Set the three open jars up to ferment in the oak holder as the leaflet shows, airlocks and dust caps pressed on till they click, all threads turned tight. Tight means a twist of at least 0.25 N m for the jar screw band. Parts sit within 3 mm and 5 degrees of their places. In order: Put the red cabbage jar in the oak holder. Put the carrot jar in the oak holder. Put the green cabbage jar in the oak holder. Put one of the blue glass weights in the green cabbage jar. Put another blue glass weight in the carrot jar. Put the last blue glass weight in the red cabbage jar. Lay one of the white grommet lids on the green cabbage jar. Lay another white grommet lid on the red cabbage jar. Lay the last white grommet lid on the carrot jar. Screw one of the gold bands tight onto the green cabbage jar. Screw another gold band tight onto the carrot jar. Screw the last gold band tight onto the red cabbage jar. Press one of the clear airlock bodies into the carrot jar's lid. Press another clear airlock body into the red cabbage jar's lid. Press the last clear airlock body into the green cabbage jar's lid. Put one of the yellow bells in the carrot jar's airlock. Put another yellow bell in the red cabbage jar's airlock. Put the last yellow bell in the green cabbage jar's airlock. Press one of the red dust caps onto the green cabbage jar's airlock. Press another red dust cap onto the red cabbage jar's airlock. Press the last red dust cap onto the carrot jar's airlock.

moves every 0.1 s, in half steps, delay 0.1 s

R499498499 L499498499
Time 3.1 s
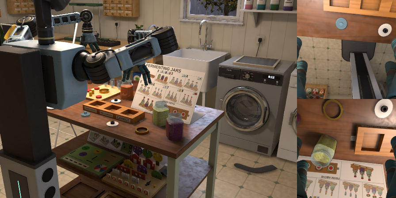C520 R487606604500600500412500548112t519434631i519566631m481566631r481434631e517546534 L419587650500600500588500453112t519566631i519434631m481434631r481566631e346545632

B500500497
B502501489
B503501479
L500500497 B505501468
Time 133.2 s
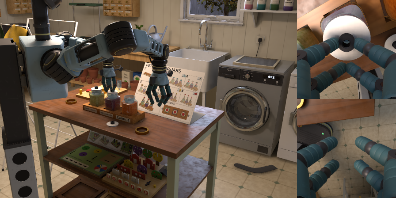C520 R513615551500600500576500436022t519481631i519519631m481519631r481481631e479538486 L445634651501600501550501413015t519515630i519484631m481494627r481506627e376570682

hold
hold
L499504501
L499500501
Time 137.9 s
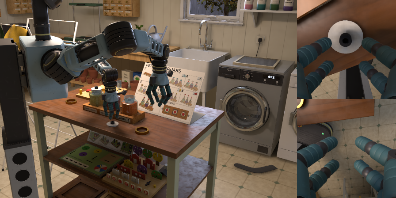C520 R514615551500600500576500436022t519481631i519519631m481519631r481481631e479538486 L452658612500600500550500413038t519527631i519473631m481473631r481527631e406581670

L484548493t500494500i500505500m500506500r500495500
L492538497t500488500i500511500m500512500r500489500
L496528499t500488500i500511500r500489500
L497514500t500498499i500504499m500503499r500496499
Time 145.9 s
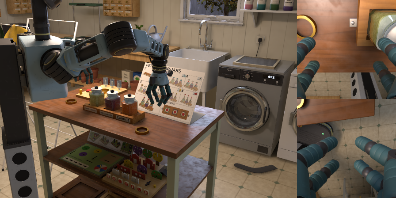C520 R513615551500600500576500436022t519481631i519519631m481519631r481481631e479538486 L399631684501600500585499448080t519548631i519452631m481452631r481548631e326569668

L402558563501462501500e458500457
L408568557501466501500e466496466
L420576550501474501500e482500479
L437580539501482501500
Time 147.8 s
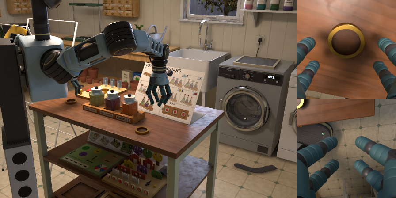C520 R513615551500600500576500436022t519481631i519519631m481519631r481481631e479538486 L375655700500600500596500474080t519548631i519452631m481452631r481548631e317569660

L494550491
L494564491499500499500t500495500i500505500m500504500r500496500e520512517
L497560494
L499544496t500495500i500505500m500504500r500496500
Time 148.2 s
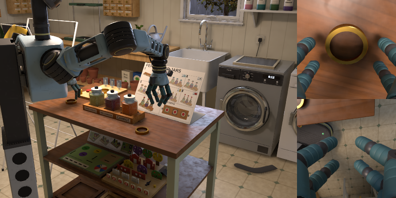C520 R513615551500600500576500436022t519481631i519519631m481519631r481481631e479538486 L375663699500600500596500474079t519547631i519453631m481452631r481548631e319570662

L497522497t500495500i500505500m500504500r500496500
Lt500495500i500505500m500504500r500495500
Lt500495500i500505500m500504500
Lt500495500i500505500m500505500r500495500
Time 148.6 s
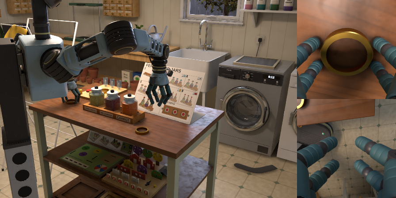C520 R513615552500600500576500436022t519481631i519519631m481519631r481481631e480538486 L375669699500600499596500474066t519540631i519459631m481457631r481543631e321571664

Lt500495500i500505500m500505500r500495500
L500496497t500495500i500505500m500505500r500495500
L500484497t500501500i500499500m500500499r500495500
L500466497500496500500t500499500i500501500m500501500r500499500
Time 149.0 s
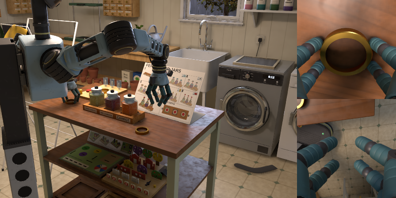C520 R513615551500600500576500436022t519481631i519519631m481519631r481481631e480538486 L375669698500600500596500474058t519536631i519462631m481461631r481538631e321571664

L504434496500476500500t500496499i500507499m500507499r500494499
L511408492500450500500t500492499i500513499m500513499r500490499
L520396486500426500500t500490499i500516498m500515498r500486498e475498474
L527398482499412501500e487508484
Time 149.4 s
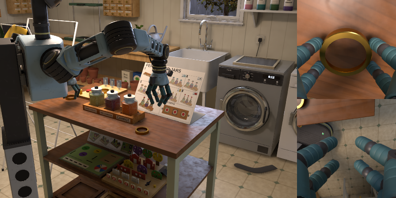C520 R513615552500600500576500436022t519481631i519519631m481519631r481481631e480538486 L376659698501600500599499486057t519536631i519462631m481462631r481536631e318570661

L534410478499406501500i500514498
L541420476499404501500
L547434471499404501500
L551442466500404500500e521506521
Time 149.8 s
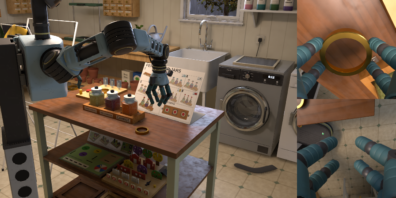C520 R513615551500600500576500436022t519481631i519519631m481519631r481481631e480538486 L381642695500600500591500541056t519535631i519463631m481463631r481536631e316570658

L555450465500404500500e522504526
L558456465500404500500e531508531
L561462462499404499500
L565466461500404500500
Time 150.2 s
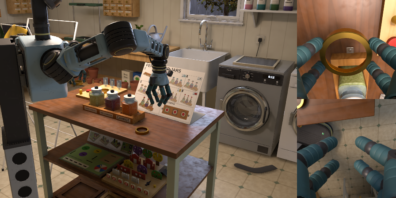C520 R513615551500600500576500436022t519481631i519519631m481519631r481481631e479538486 L391633689500600501553499585056t519535631i519463631m481463631r481536631e319571662

L568472458500404500500
L572474454499404499500
L580476450499404499500
L585478447499406499500
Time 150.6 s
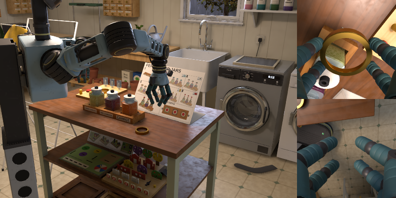C520 R513615551500600500576500436022t519481631i519519631m481519631r481481631e479538486 L403628682500600501497499600056t519535631i519463631m481463631r481536631e328570670

L588486447499420499500
L582496450499440499500
L558508462499464499500
L534516478
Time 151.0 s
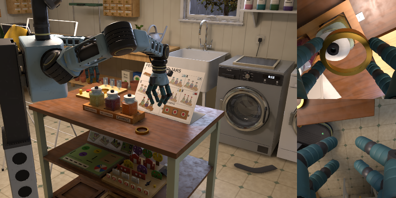C520 R514615551500600500576500436022t519481631i519519631m481519631r481481631e479538486 L419625673499600501449499586056t519535631i519463631m481463631r481536631e343568678

L513514490
L501508496
hold
hold
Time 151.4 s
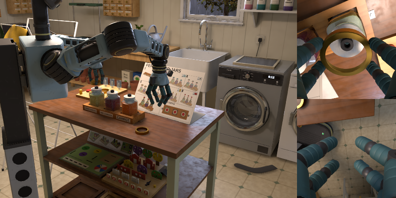C520 R513615551500600500576500436022t519481631i519519631m481519631r481481631e479538486 L423627671499600500443499582056t519535631i519463631m481463631r481536631e348568680

hold
L499510499
L497522500
L497530500501500501500
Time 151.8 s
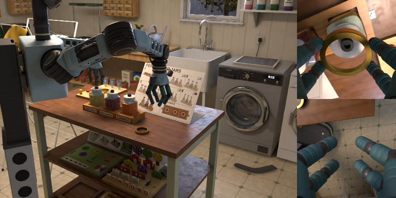C520 R514615551500600500576500436022t519481631i519519631m481519631r481481631e479538486 L423629671500600500443500582056t519535631i519463631m481463631r481536631e347568680

L497532500
L499528499
L497524500
L499518499
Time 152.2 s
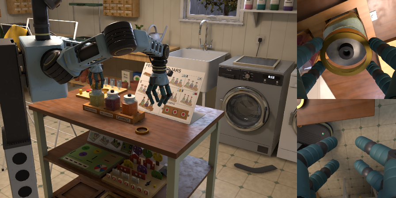C520 R514615551500600500576500436022t519481631i519519631m481519631r481481631e479538486 L423634671499600501443499582056t519535631i519463631m481463631r481536631e348569680

L497516497
L499510499
L499508499
hold
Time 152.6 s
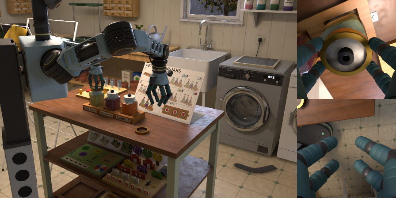C520 R513615551500600500576500436022t519481631i519519631m481519631r481481631e479538486 L423637671499600501443499582056t519536631i519463631m481463631r481536631e348569680

hold
hold
L500504497500526500500
L500504497500556500500
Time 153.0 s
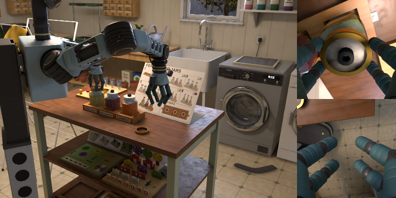C520 R513615551500600500576500436022t519481631i519519631m481519631r481481631e479538486 L423637671499600501443499582056t519536631i519464631m481463631r481536631e349569680

L500504497500588500500
L501504496500610500500
L503504494499622499500
L503504494499626499500
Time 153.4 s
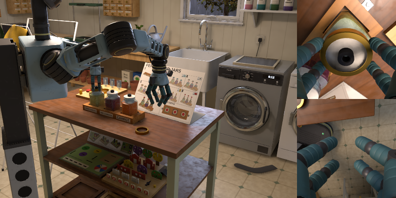C520 R513615551500600500576500436022t519481631i519519631m481519631r481481631e479538486 L423637671499600501493499600056t519536631i519464631m481463631r481536631e349569680

L503504494500628500500
L501504493500628500500
L503504492500628500500
L501504490500628500500
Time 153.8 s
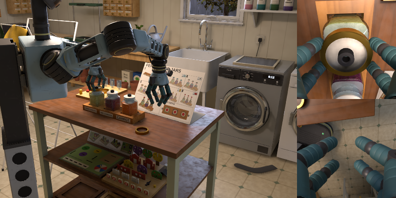C520 R513615552500600500576500436022t519481631i519519631m481519631r481481631e479538486 L423637671500600501565499576056t519536631i519464631m481463631r481536631e348570680

Re501502501 L500504492500628500500e501494501
L499504490499628499500
L499504490499628499500
L499504490499628499500
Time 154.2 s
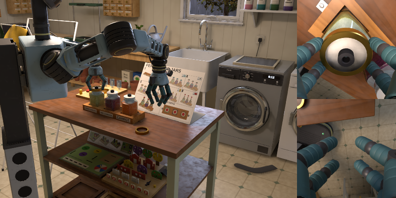C520 R513615552500600500576500436022t519481631i519519631m481519631r481481631e479538486 L423637671501600500600499508056t519535631i519463631m481463631r481536631e348569680

L497504491500628500500
L497504491500628500500
L496504493500628500500
L496504493499628499500
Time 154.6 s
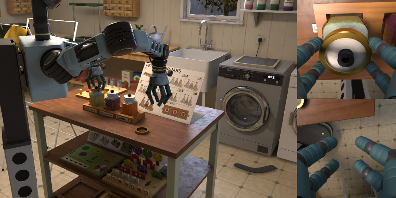C520 R513615552500600500576500436022t519481631i519519631m481519631r481481631e479538486 L423637670501600500576500435056t519535631i519463631m481462631r481535631e348569680

L494504494497626500500
L494504494499626501500
L496504496499628501500
L494504497499628501500
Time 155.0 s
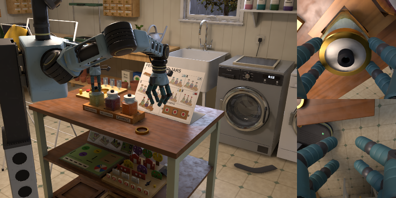C520 R513615551500600500576500436022t519481631i519519631m481519631r481481631e479538486 L423638670500600500509500400056t519534631i519462631m481462630r481535631e347569680

L496504499499628501500
L496504499499628501500
L496504499499628501500
L496502499499624501500
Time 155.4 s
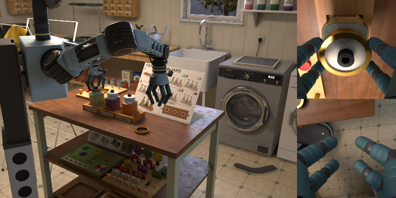C520 R514615551500600500576500436022t519481631i519519631m481519631r481481631e479538486 L423638670500600500436500423056t519534631i519462631m481462630r481535631e348570680

L497502500500606500500
L497502500500582500500t499494499i501511499m501510500r501491499
L496502499500548500500t500498500i500504500m500503500r500497500
L496502499499522501500t500501500i500499500m500499500r500501500
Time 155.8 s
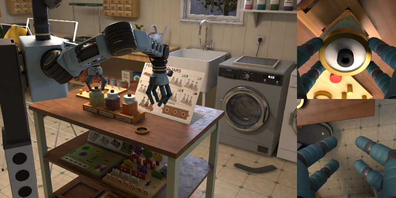C520 R514615551500600500576500436022t519481631i519519631m481519631r481481631e479538486 L422638671500600500404500473056t519535631i519462631m481462631r481535631e348570680

Lt500503500i500497500m500497500r500503500
Lt500505500i500496500m500496500r500505500
Lt500511500i500491500m500491500r500511500
Lt500509500r500509500
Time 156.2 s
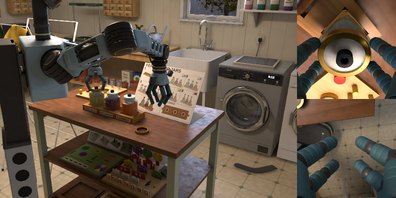C520 R514615551500600500576500436022t519481631i519519631m481519631r481481631e479538486 L422638671499600499402499478065t519539631i519458631m481458631r481539631e348570680

Li500497500m500497500r500506500
hold
Lt499500500
L500498497501496499500
L501498496501474499500
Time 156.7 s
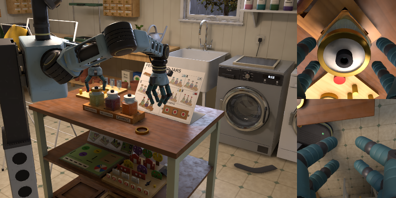C520 R513615551500600500576500436022t519481631i519519631m481519631r481481631e479538486 L422638671499600499402499478077t519546631i519453631m481453631r481546631e348570680

Re501502501 L504498496501446499500e508492503
L503498497501414499500
L501496499503390500500
L497498497500378500500
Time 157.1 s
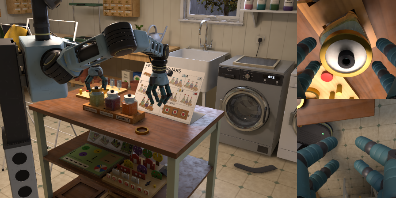C520 R513615551500600500576500436022t519481631i519519631m481519631r481481631e479538486 L423638670500600500417500445077t518546631i519453631m481453631r481546631e348569680

L497500497500374500500
L499500499500372500500
L499500499500372500500
L499498499500372500500
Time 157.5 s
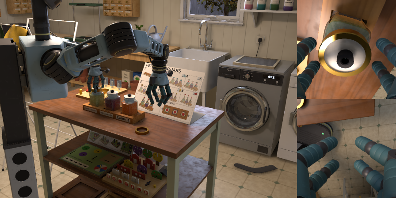C520 R513615551500600500576500436022t519481631i519519631m481519631r481481631e479538486 L423638670499600500479500402077t518546631i519453631m481453631r481546631e348569680

L499498499500372500500
L499498499500372500500
L499498499500372500500
L499500499500374500500
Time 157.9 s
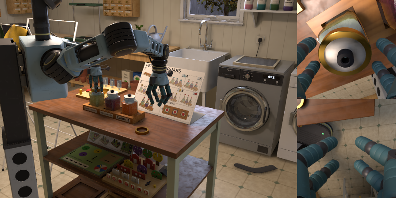C520 R513615551500600500576500436022t519481631i519519631m481519631r481481631e479538486 L423638670500600499555499417077t518546631i519453631m481453631r481546631e348569680

L499500499500374500500
L499500499501372501500
L499498499501372501500
L499498499500372500500
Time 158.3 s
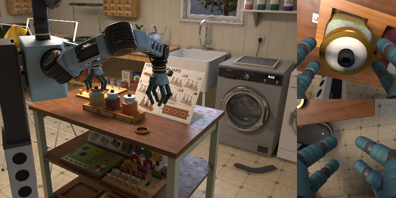C520 R513615551500600500576500436022t519481631i519519631m481519631r481481631e479538486 L423638670500600499598500480077t518546631i519453631m481453631r481546631e348570680

L499498499500376500500
L497500497500394500500
L497500497500420500500t500495500i500506500m500506500r500495500
L499498499500452500500
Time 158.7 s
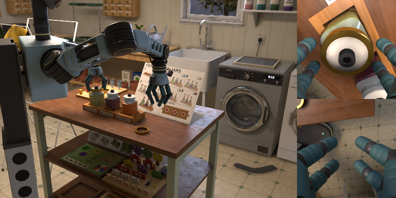C520 R513615551500600500576500436022t519481631i519519631m481519631r481481631e479538486 L423638670501600500587500550076t518546631i519454631m481453631r481546631e348570680

L499498499t500495500i500506500m500506500
Lt500495500i500506500m500506500r500495500
Lt500495500i500506500m500506500r500495500
Lt500499500i500505500m500505500r500495500
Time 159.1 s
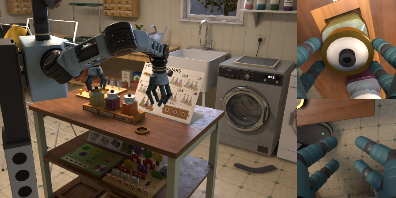C520 R514615551500600500576500436022t519481631i519519631m481519631r481481631e479538486 L423638670501600500578500562063t518540631i519461631m481461631r481540631e347570680

Lt500501500i500505500m500505500r500495500
Li500500501m500501500r500500499
Lt500495500i500505500m500505500r500495500
Lt500491499i500510499m500509499r500489499
L500500497500504500500t500489499i500514498m500513498r500485498
L500500497500526500500m500513498
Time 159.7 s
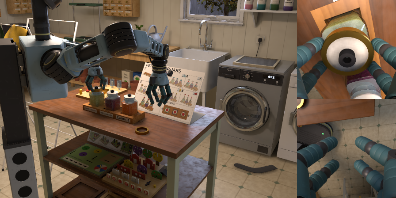C520 R514615551500600500576500436022t519481631i519519631m481519631r481481631e479538486 L423638670501600499579500562059t518538631i519464631m481464631r481537631e347570680

L499502499500552500500i500514498
L497502497500582500500
L499502499501604499500
Re501502501 L500502497501618499500e504494501
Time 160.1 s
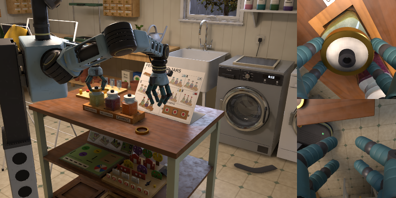C520 R513615551500600500576500436022t519481631i519519631m481519631r481481631e479538486 L423638670500600499595500531058t519538631i519464631m481465631r481536631e348570680

L500500497500622500500
L500500497500624500500
L500500497500624500500
L500500497499624499500
